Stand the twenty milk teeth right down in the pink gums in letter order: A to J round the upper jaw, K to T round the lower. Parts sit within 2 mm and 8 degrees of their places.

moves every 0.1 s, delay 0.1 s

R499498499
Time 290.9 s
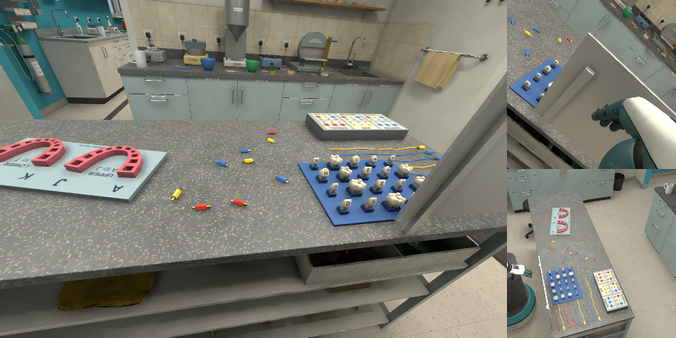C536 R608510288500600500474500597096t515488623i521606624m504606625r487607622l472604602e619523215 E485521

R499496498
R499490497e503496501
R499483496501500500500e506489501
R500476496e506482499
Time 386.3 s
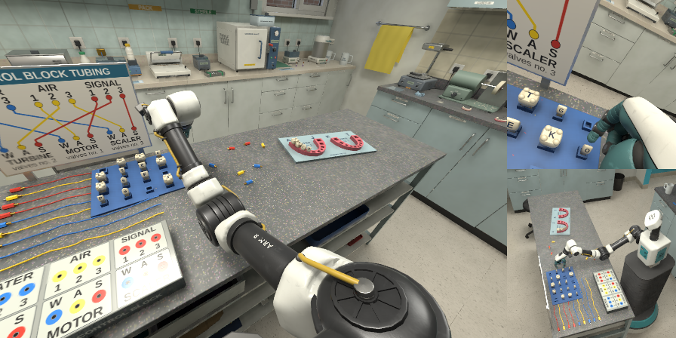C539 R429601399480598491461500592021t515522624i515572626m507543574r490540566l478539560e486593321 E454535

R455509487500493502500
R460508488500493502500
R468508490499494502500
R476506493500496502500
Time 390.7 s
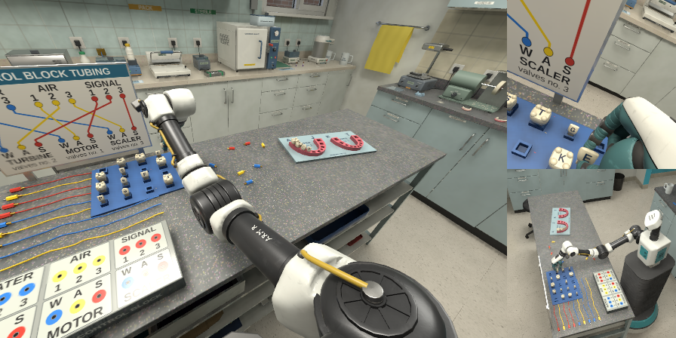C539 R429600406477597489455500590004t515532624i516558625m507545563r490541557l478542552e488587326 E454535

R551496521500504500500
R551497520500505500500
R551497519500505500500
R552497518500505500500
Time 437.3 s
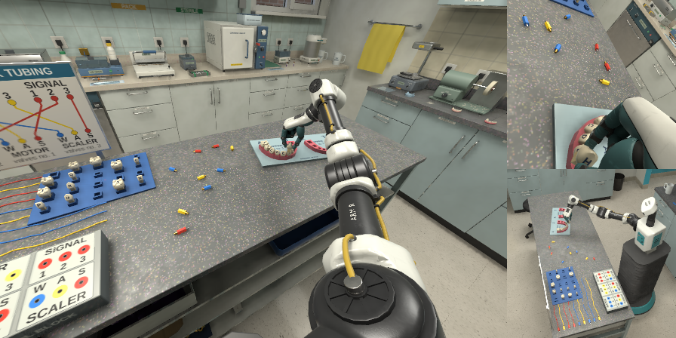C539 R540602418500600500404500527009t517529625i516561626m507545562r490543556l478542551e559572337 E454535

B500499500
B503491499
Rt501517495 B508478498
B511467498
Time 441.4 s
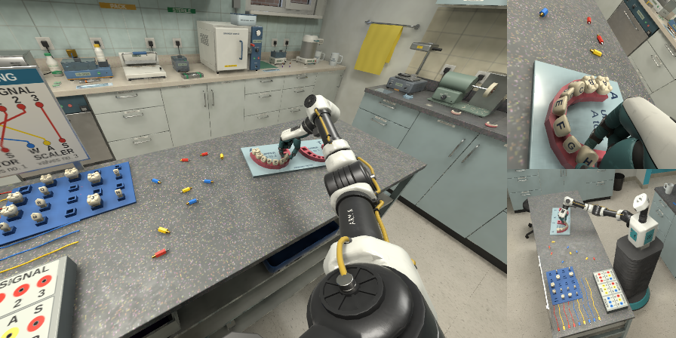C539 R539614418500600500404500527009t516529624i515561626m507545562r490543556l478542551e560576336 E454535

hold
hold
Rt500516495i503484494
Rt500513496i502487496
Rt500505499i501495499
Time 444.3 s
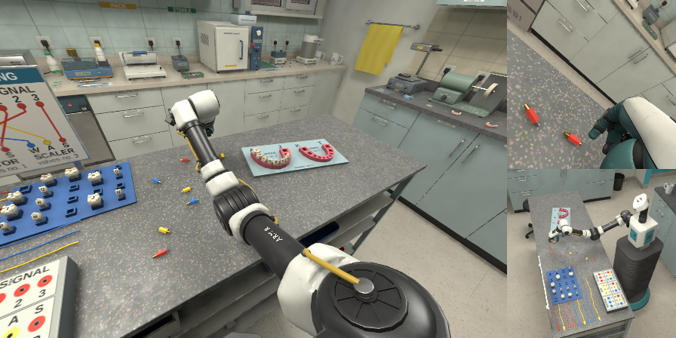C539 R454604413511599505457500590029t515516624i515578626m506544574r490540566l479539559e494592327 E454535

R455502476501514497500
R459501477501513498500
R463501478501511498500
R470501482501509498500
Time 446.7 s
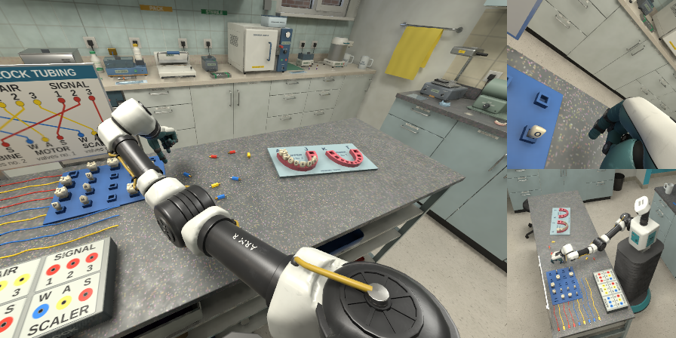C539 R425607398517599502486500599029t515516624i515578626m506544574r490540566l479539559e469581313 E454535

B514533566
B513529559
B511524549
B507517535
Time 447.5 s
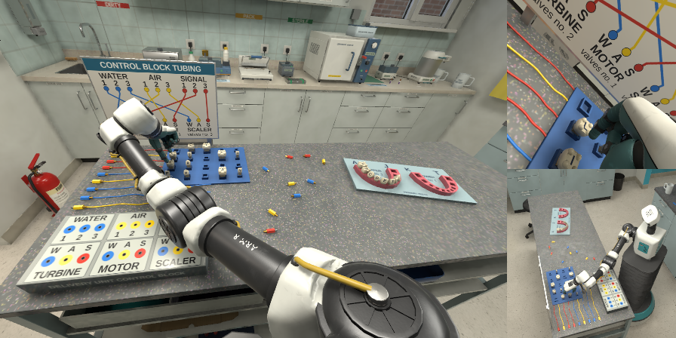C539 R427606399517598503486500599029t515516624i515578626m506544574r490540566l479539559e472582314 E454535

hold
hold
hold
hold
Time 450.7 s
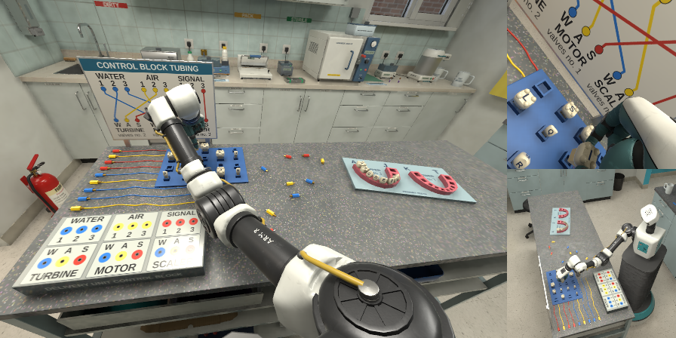C539 R453599410516599506463500593013t516527624i515564625m506545563r490542556l478541551e488589324 E454535

R551496517500487500500
R551497515500488500500
R552497513500488500500
R552497511500487500500
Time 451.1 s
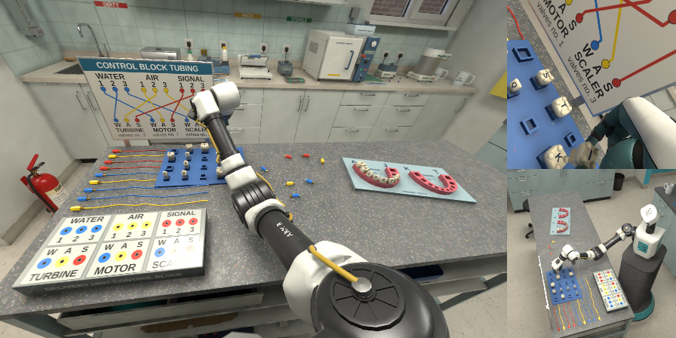C539 R474598419515598509446500584013t516527624i515564625m506545563r490543556l478542550e507592332 E454535

R553498510500487500500
R553498508500487500500
R554498506500487501500
R554498503500487501500
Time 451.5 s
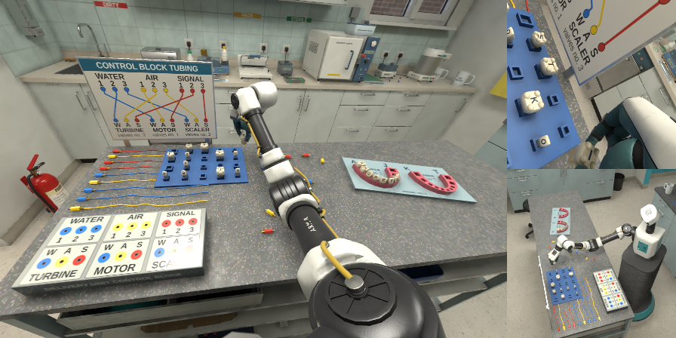C539 R500598424513598513428500570013t516527624i515564625m506545563r490543555l478542550e537588337 E454535

R554499501500488500500
R554499499500488500500
R554500498499487501500
R554500496499487501500
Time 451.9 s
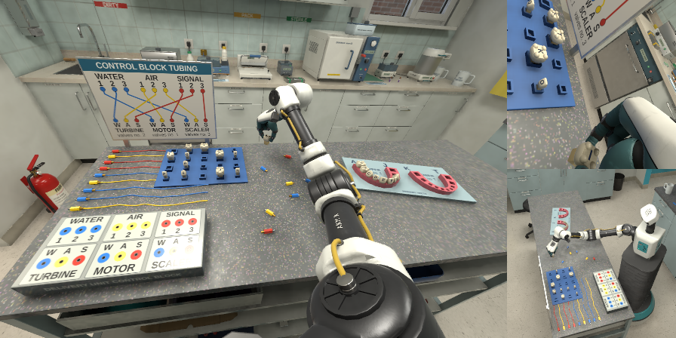C539 R520598425511598515418500557013t516527624i515564625m506545563r490543555l478542550e554582336 E454535

R553500495500488500500
R554501493500488500500
R553501492500488501500
R549500493500489500500
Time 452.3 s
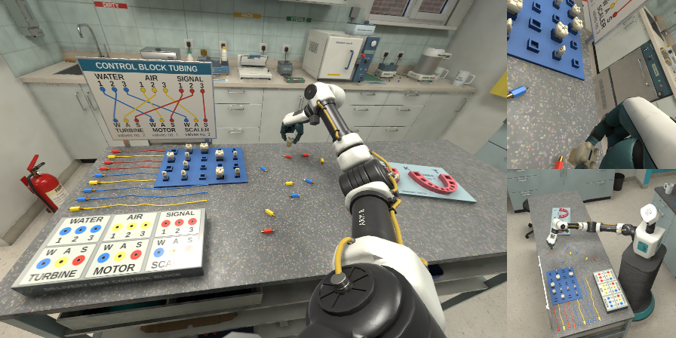C539 R547599424507598516408500539013t516527624i515564625m506545563r490543555l478542550e570569332 E454535

R541500493500491500500
R528501493500493500500
R518500493500495499500
R509500494499497499500
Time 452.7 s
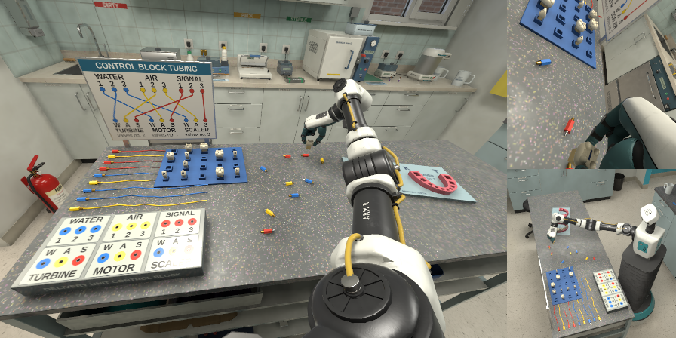C539 R562600423504598517404499528013t516527624i515564625m506545563r490543555l478542550e566566335 E454535

R505499494499498499500
hold
hold
hold
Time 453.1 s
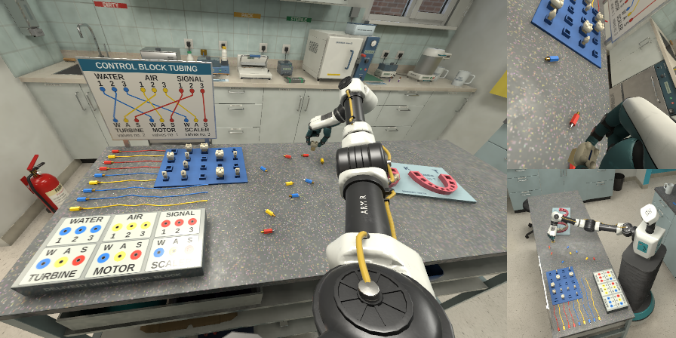C539 R566600422504599516403500524013t516527624i515564625m506545563r490543555l478542550e561563337 E454535

hold
hold
B497498499
B491494497
B485490494
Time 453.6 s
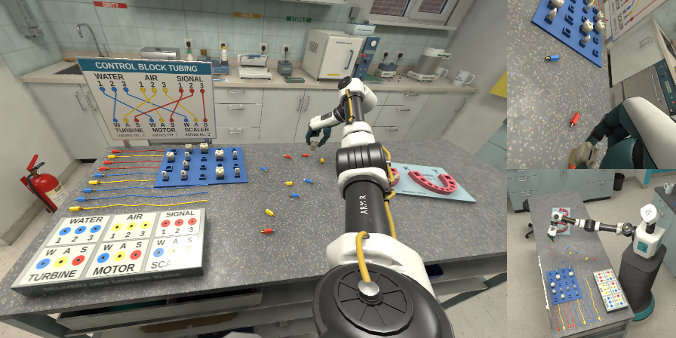C539 R566600422505599516403501524013t516527624i515564625m506545563r490543555l478542550e562563337 E454535

B480486491
B475483489
B470480488
R498498496 B467478487
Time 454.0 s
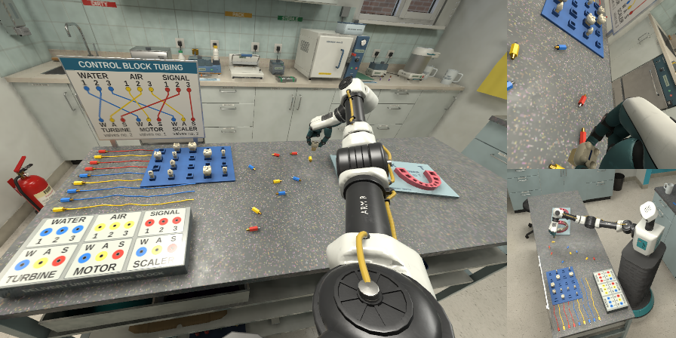C539 R566601422504599516403500524013t516527624i515564625m506545563r490543555l478542550e562563337 E454535

B465476486
B464476485
B463476485
B464476486
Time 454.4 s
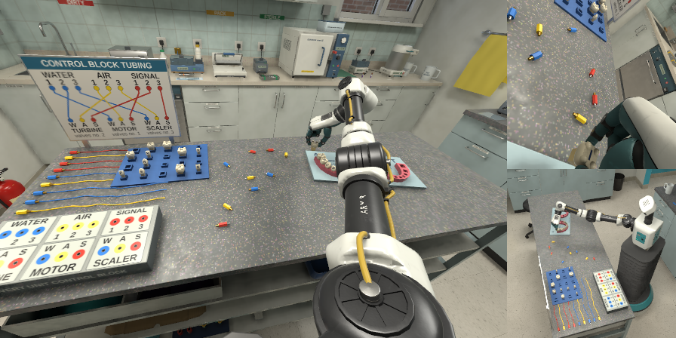C539 R566601422504599516403500524013t516527624i515564625m506545563r490543555l478542550e561563337 E454535

B466477487
B469479487
B473482489
B479485491
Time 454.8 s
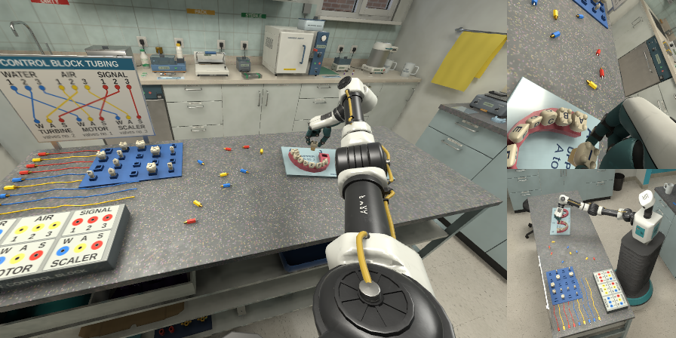C539 R565601423504599516403500524013t516527624i515564625m506545563r490543555l478542550e562563337 E454535

B484489493
B489493495
hold
hold
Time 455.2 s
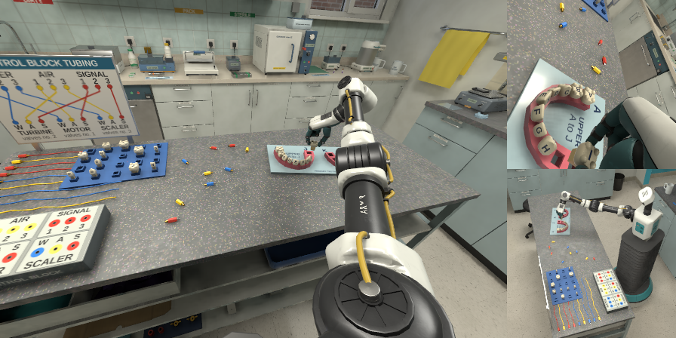C539 R565600423504599516403500524013t516527624i515564625m506545563r490543555l478542550e560563338 E454535

hold
hold
hold
hold
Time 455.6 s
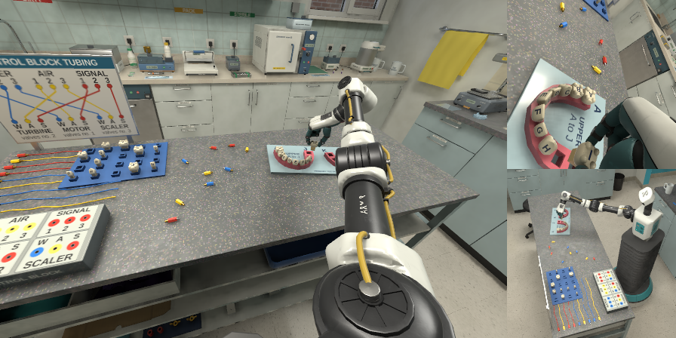C539 R566600423505599516403500524013t516527624i515564625m506545563r490543555l478542550e561563338 E454535

hold
hold
hold
R497508495
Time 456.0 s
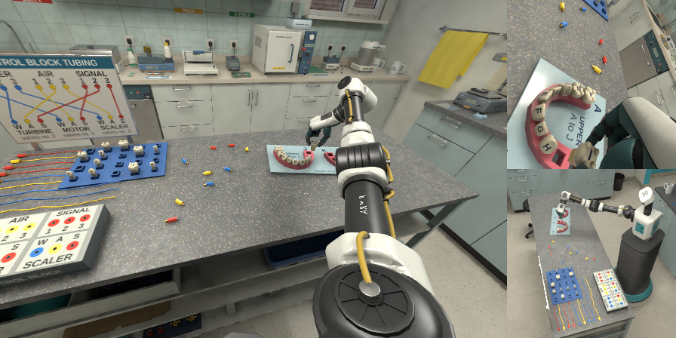C539 R565600423504599516403500524013t516527624i515564625m506545563r490543555l478542550e561563338 E454535

R496517495
R497515495
R498506495
R499501495
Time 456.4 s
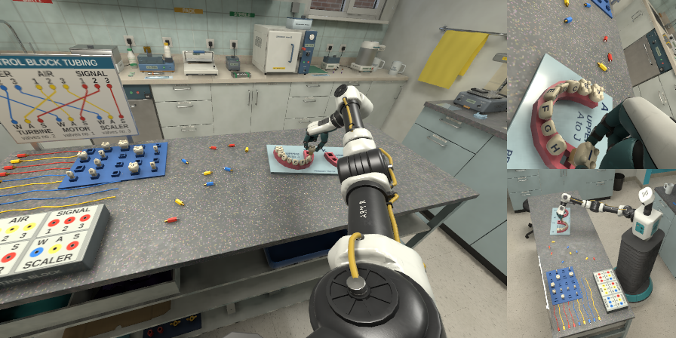C539 R564607422505599516403501524013t516527624i515564625m506545563r490543555l478542550e564567335 E454535

hold
hold
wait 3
R499500496
R499502496
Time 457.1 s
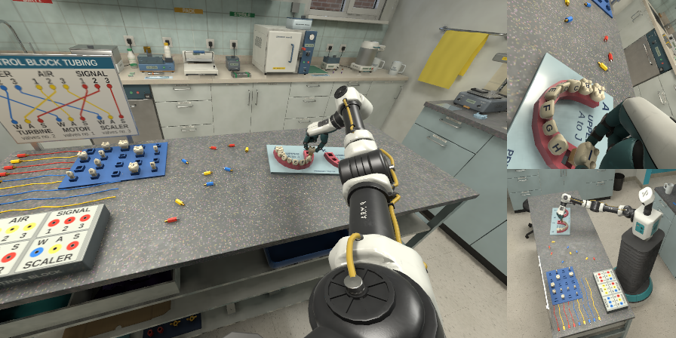C539 R565607422504599516403500524013t516527624i515564625m506545563r490543555l478542550e565567335 E454535

R498504496
R498504496
R499504496
R499504495
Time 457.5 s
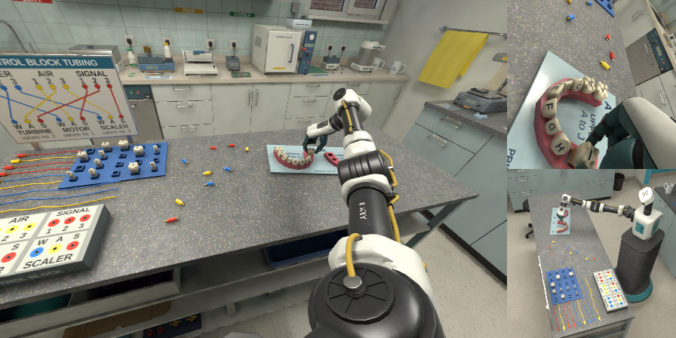C539 R564609422504599516403500524013t516527624i515564625m506545563r490543555l478542550e564568335 E454535

R499504495
R500503496
R499503496
R498504496
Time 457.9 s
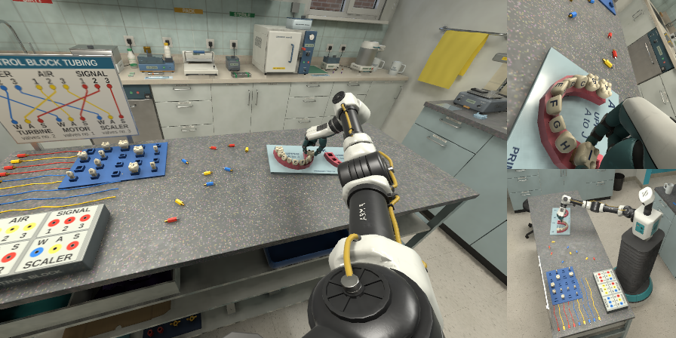C539 R565612422504599516403500524013t516527624i515564625m506545563r490543555l478542550e565568335 E454535

R499504496
R499503496
hold
hold
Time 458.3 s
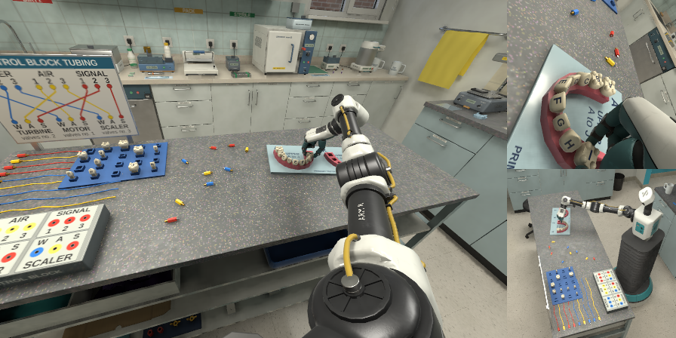C539 R565614422504599516403500524013t516527624i515564625m506545563r490543555l478542550e564569335 E454535

Rt501511497i501489497
R499497496t500503500i500497500
R499495496t500498500i500502500
R499492496t500497500i500504500
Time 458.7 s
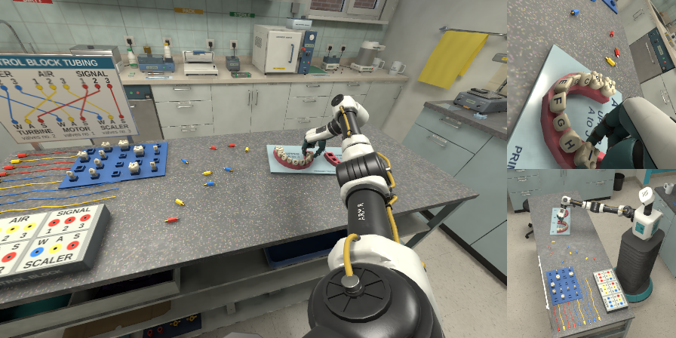C539 R565614422504599516403500524014t516526624i515565626m506545563r490543555l478542550e564569335 E454535

R498485495t500494500i500507500m500500501r500499501l500500501
R496479495t500488500i500513500m500498504r500498504l500499503
R491480495500501500500t500492500i500510500m500498507l501497504
R484482495500503500500m500498508r500498506l500499504
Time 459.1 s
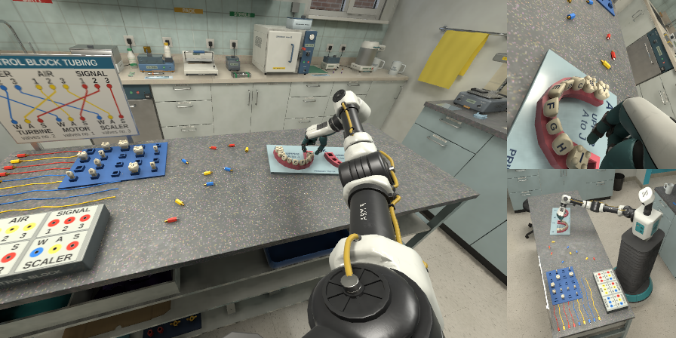C539 R564609422505599516403500524024t515520625i515573626m506545564r490542557l478541551e565568335 E454535

R473487495499505501500m500500506r500500504l500499502
R462491494498507501500m500501505r500500503l500500502
R452495493497508501500r500500502
R447496493497509502500r500500502l501500502
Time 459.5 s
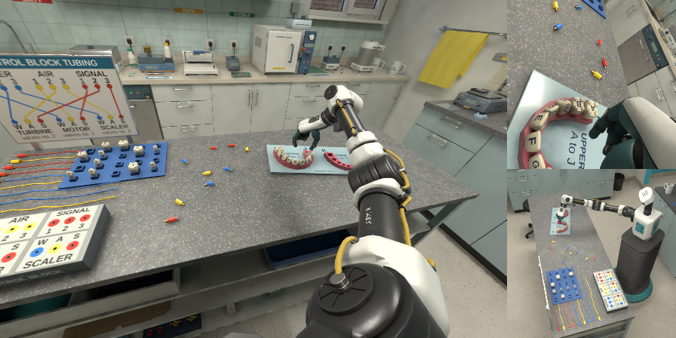C539 R553604421505599514405501531031t515515624i515579626m506543572r490541562l478540555e572569331 E454535

R445497494498510502500r500500502
R446497494498510502500r500500502l501500502
R446497494497509502500l500500502
R446497494497509502500
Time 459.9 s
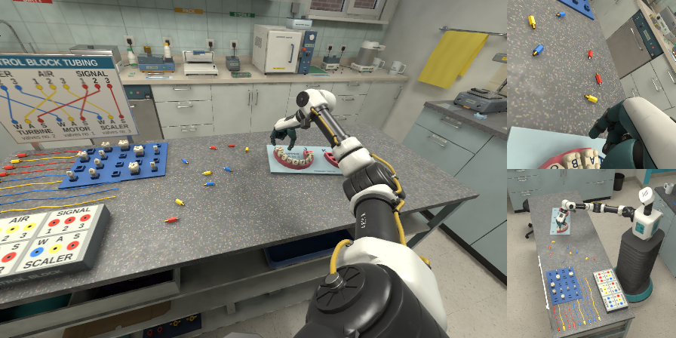C539 R530603419505599509410501544031t515515624i515579626m506544574r490541565l479539557e569575331 E454535

R446498493498510502500
R447498492498510502500l500500501
R447498491498509502500
R447498491498509502500
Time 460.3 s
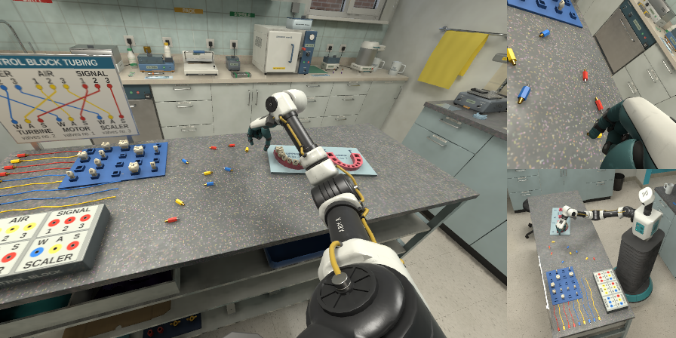C539 R506603417503600504418500557031t515515624i515579626m506544574r490541565l478539559e552587335 E454535

R447498491498510502500
R447498490498510502500
R447499489498509502500
R448499489498509501500
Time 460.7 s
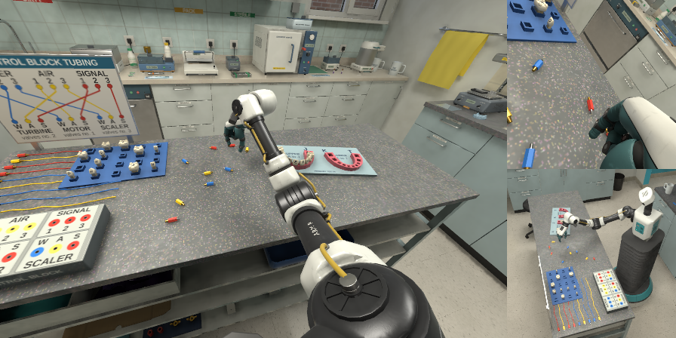C539 R483603413500600500427500568031t515515624i515579626m506544574r490541565l478539560e529594335 E454535

R448499488498509502500
R448500487498509502500
R449500487499510502500
R448500486499510503500
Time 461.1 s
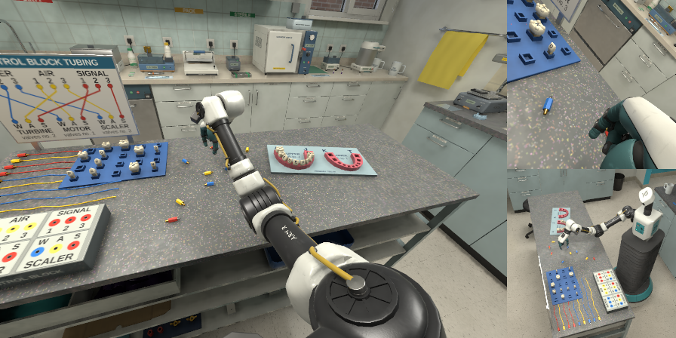C539 R458603408497600496438501579031t515515624i515579626m506544574r490541565l478539560e502595329 E454535

R448501485499509503500
R449501485499509502500
R449501485499510502500
R448500484499510503500
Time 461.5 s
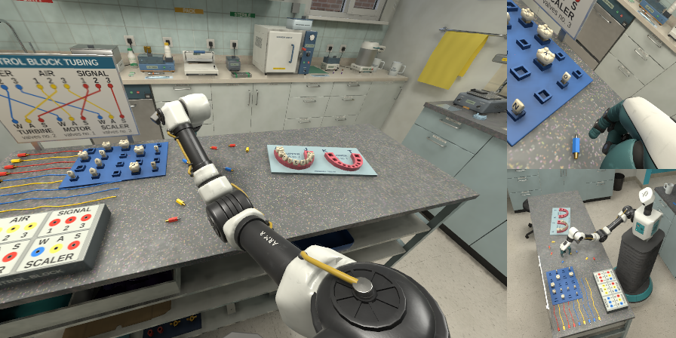C539 R438604403493600495449501586031t515515624i515579626m506544574r490541565l478539560e489593323 E454535

R449501483499509503500
R450501483499509503500
R454501485500509503500
R458501486500508503500
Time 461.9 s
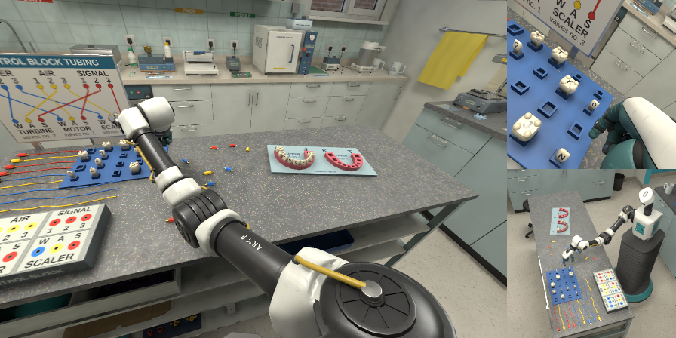C539 R413606396487599494463501593031t515515624i515579626m506544574r490541565l478539560e472583314 E454535

R467501488500506502500
R475501490500505502500
R484502493
R491502495500502501500
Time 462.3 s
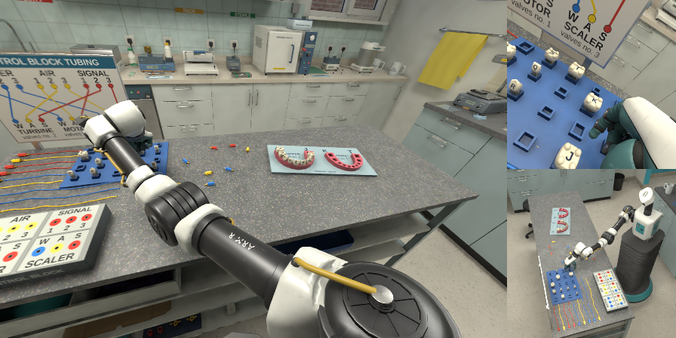C539 R400607392484599495471501596031t515515624i515579626m506544574r490541565l478539560e467576312 E454535

hold
R500499498
hold
hold
R500509498t500505500i500494500
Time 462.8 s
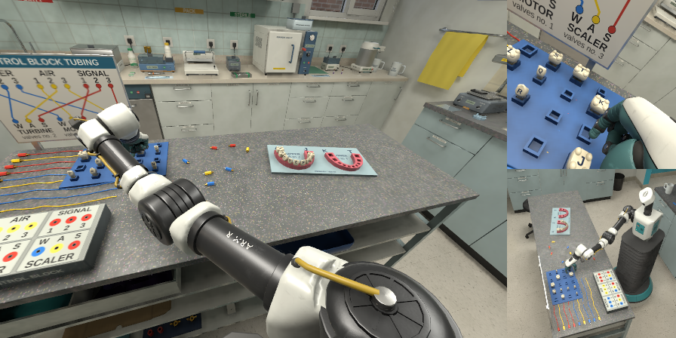C539 R398608391483598495473500596031t515515624i515579626m506544574r490541565l478539560e466574311 E454535

R501519498
R501518498i500494500
R501509499t500504500i500494500
R501503499t500504500i500494500
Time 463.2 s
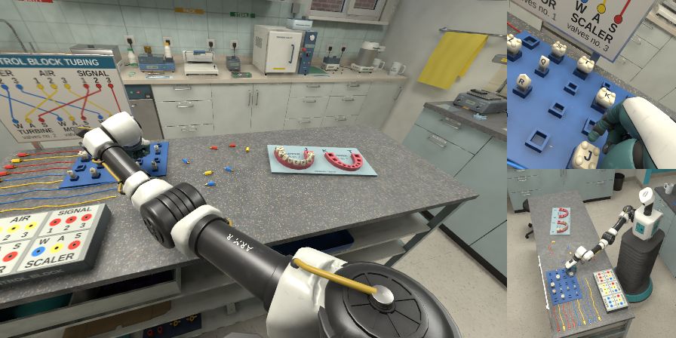C539 R397614391483598495473501596024t516519624i515573626m506544574r490541565l478539560e466577311 E454535

Ri500494500
Rt499504500i500494500
Rt499500500i500498500
Rt500506499i501493498m500500499l501500499
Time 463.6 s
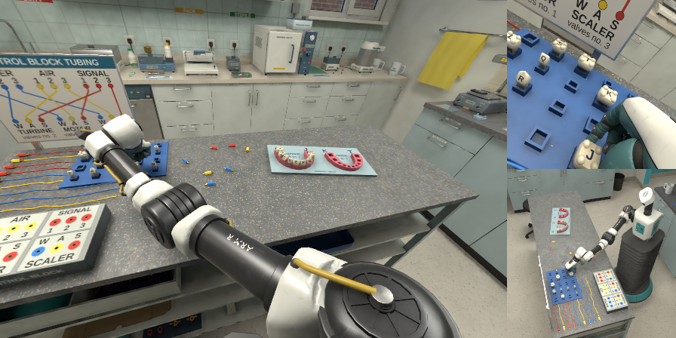C539 R398615391483598495473500596019t515522625i515568626m506544574r490541565l478539560e466577311 E454535

Rt501512497i501487496m500500497r500500497l501500497
Rt502517496i502484495
Rm500500497r500500497
R501497498t502517496i503484495m500500497r500500497l500500498
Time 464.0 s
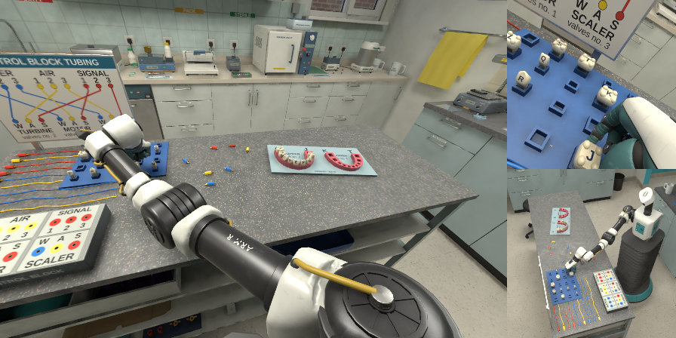C539 R398615391483598495473500596017t515523624i515566625m506544572r490541563l479539557e466577311 E454535

R501491498m500500497l501500498
R501484498t501517496m500500497r500500497l501501498
R501476498m500500497r500500497l500501498
R503471498500499500500
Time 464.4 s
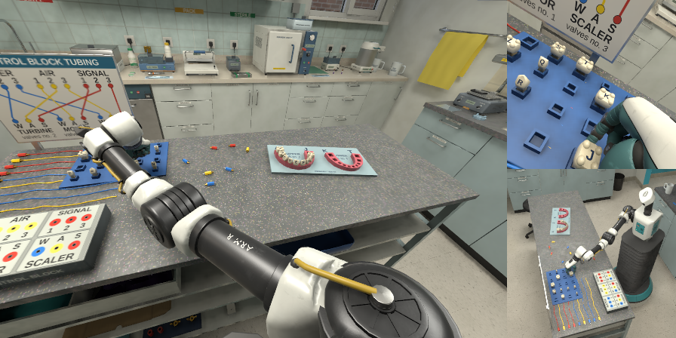C539 R398612391483598495473500596017t515523624i516566625m506544568r490541560l479540555e466576311 E454535

R508471498500498500500m500500497r500501497l500500498
R515477499500496500500
R526484501500493500500t502517496m500500497l500501498
R537488502500491500500
